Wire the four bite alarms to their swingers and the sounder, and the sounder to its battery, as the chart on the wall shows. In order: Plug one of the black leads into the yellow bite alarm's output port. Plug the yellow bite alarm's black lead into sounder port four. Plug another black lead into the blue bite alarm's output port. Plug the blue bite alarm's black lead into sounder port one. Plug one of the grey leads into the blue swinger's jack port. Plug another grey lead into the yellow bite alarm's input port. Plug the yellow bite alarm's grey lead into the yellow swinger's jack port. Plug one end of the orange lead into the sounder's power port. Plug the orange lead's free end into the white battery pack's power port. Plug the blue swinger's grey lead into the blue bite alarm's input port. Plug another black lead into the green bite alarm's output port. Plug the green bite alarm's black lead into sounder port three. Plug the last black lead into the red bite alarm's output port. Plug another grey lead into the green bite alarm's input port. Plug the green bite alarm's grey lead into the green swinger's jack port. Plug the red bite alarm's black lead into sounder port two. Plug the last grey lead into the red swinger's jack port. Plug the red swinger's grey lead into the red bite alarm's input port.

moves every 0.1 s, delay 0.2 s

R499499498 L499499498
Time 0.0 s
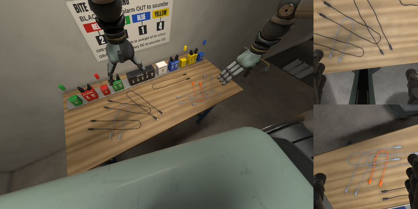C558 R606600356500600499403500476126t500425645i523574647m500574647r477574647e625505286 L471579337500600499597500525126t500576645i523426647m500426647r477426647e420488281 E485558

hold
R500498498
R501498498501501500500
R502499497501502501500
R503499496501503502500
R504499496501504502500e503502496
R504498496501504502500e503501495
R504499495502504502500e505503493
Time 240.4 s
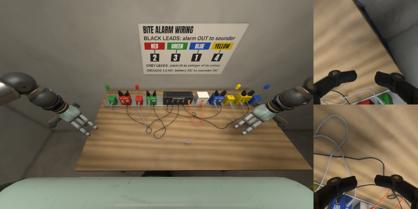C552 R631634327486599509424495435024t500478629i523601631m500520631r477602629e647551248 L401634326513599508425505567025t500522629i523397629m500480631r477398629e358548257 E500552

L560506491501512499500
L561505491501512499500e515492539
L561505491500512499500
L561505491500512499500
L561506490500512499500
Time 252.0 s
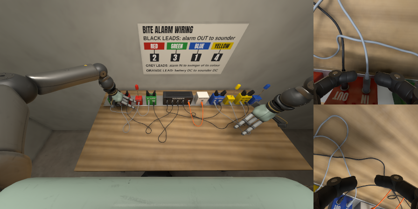C552 R631634326486599509424495435024t500478629i523601631m500520631r477602629e646551247 L438651368511599504401511503024t500522629i523405635m500480631r477398629e391553307 E500552

Rt500497500m500502500 L468472468502511501500t500503500i500496496m500497500e468481471
L457483465502514500500i500496496
Rt500497500m500503500 L451489463502516500500m500497500
Rt500496500m500504500 L450492463502517501500t500504500i500497498m500496500
Rt500498500m500502500 L451493464503517501500t500502500m500498500
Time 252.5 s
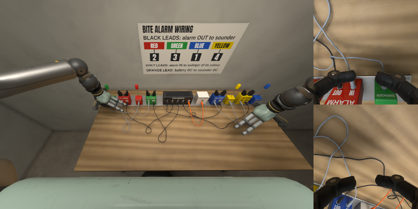C552 R631633326486599509424495435028t500476629i523601631m500522631r477602629e646551248 L420638352511599506403509525028t500524629i523401633m500478631r477398629e373546288 E500552

Rt500495500m500505500 L451492463503517500500t500505500i500496496m500495500
Rt500498500m500502500 L451492462502517500500t500502500i500498498m500499500
Rt500495500m500505500 L452492464502517500500t500505500m500496500
Rt500498500m500501500 L459494469502514500500t500502500m500499500
Rt500495500m500504499 L468495477502511500500t500505500m500496500
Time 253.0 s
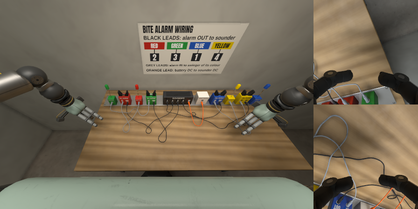C552 R631633327486599509424495435037t500472629i523601631m500527631r477602629e647551248 L393634332513599508417506555037t500528629i523398629m500473631r477398629e359548260 E500552

Rt500495502m500505501 L481496486501507500500t500506502m500494501
Rt500495502 L493498494m500495501
Lt500503501
hold
hold
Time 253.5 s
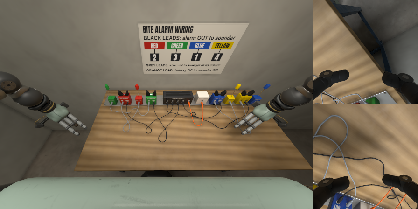C552 R631634327486599509424495435049t500466630i523601631m500532632r477602629e647551248 L384633326514599508423505564049t500534630i523398629m500468632r477398629e356550250 E500552

hold
hold
R500499498
hold
hold
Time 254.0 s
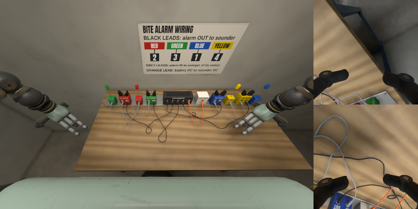C552 R631634327486599509424495435049t500466631i523601631m500533632r477602629e647551248 L384633326514599508423505564049t500534630i523398629m500467632r477398629e356550250 E500552

hold
hold
hold
hold
hold
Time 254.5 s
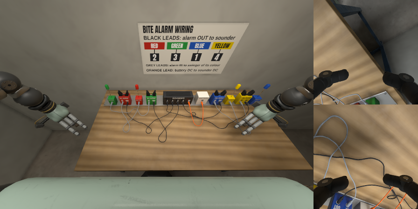C552 R631634327486599509424495435049t500466631i523601631m500533632r477602629e647551248 L384633326514599508423505564049t500534630i523398629m500467632r477398629e356550250 E500552

hold
hold
hold
hold
hold
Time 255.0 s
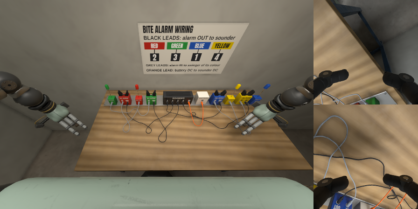C552 R631634327486599509424495435049t500466631i523601631m500533632r477602629e647551248 L384633326514599508423505564049t500534630i523398629m500467632r477398629e356550250 E500552

done
